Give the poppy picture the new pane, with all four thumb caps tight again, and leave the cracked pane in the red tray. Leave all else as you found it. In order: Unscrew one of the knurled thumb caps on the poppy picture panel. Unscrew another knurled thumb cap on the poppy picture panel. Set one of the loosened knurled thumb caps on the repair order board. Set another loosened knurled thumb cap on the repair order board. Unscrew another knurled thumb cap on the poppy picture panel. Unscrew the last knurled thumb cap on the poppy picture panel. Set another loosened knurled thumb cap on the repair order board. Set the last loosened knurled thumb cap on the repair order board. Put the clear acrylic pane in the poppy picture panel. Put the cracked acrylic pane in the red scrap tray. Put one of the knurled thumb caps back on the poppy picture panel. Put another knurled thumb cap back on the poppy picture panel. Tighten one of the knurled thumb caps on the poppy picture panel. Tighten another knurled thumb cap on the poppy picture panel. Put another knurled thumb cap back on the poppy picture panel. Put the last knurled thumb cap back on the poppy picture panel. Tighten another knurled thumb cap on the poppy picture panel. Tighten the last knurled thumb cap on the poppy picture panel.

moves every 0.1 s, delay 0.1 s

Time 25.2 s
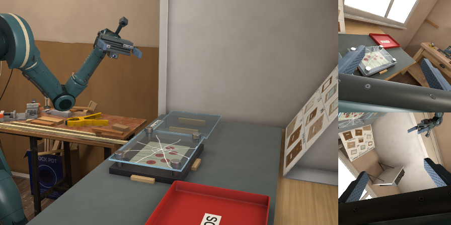C517 R402536444572507569434476571110e323595418 L467538550537509407411475462110e400592603

hold
R500497500 L500497500
R500490500e501491499 L500490500e501491500
R500483500e500483500 L500482500e500483500
R500479500e500479500 L500478500e500478500
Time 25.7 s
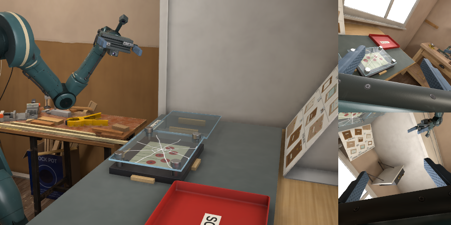C517 R402532444572507569434476571110e324591418 L467534550537509407411475462110e401588603

R500480500e499480501 L500481500e499480500
R500485500e498484502 L500486500e497484498
hold
hold
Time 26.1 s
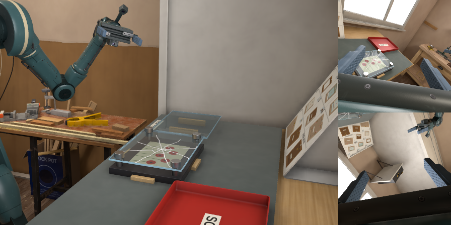C517 R402525444572507569434476571110e323585418 L467527550537509407411475462110e400582603

hold
hold
hold
R499502499504496505460 L497500498505498498460
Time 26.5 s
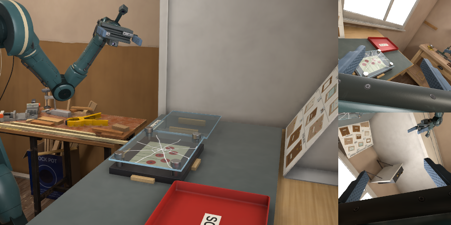C517 R402525444572507569434476571110e323585418 L467528550537509407411475462110e400581603

R497505498508492512460 L494502494513497496460
R494508496515486522460 L487503488524497492460
R492510495521482531460 L481504484533500488460
R492511493524481538460 L477505480538508484460
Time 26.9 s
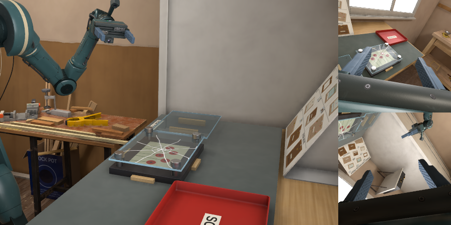C517 R400528443558509581434448554086e324583416 L463529547542528414411495455083e401577608

R493511493524483539460e504492492 L478506479537514484461
R496507495515490525468e502497498 L486504486523510491500
L494502495508504497500
hold
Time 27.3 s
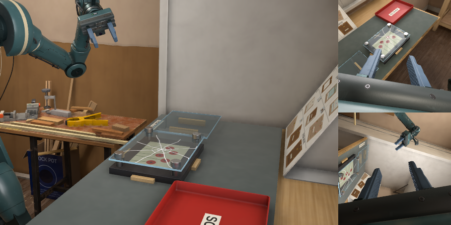C517 R398532440538504593457412522045e325579412 L455530540539555426408529473042e409561617

hold
R500500500 L501499500 B501500501
B507504507
B518512519
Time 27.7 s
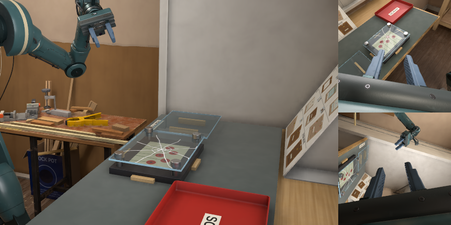C517 R399532441537505593456413522040e327579412 L455530541540554426408529472039e409561618

B530521532
R504501501500500501500 L503502501500500501500 B540528543
B546532550
B547533552
